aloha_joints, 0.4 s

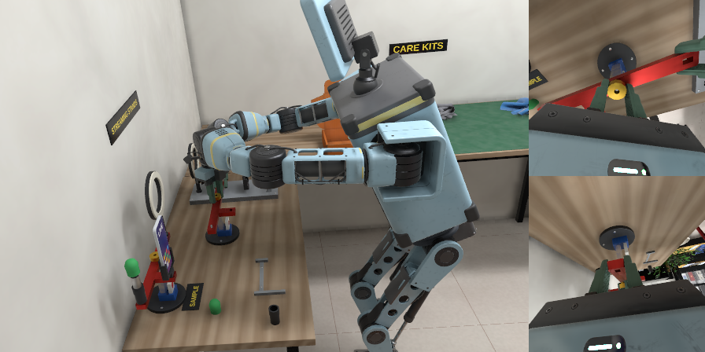R joints 84 35 -55 79 -84 78 -56, 579 -140 937, 0 64 -77, -100 0 0, 26. L joints 113 -1 -93 56 -88 88 -159, 580 -22 958, 0 0 -100, -58 -81 0, 29. Torso joints 441. Base. Camera 342 1261 1703, 5 -88 -47, -100 -1 -9
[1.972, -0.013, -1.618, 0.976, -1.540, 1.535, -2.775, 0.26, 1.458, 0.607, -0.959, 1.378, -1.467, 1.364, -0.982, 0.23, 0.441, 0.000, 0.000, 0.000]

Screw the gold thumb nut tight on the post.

[1.973, -0.014, -1.618, 0.975, -1.539, 1.536, -2.758, 0.37, 1.458, 0.607, -0.959, 1.377, -1.465, 1.366, -0.986, 0.00, 0.441, 0.000, 0.000, 0.000]
